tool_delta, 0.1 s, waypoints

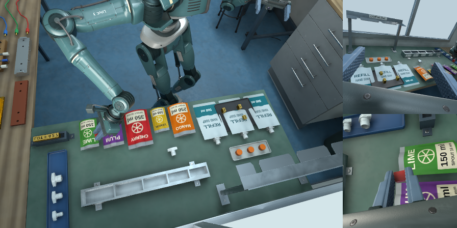R -232 781 273, -56 77 -31, -38 9 92, 19. L 461 537 734, -24 7 -97, -97 -2 24, 110. Base. Camera 879, 7 90 43, 100 -8 0

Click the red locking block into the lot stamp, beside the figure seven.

R554538546499501504481 L500500500 B500500500
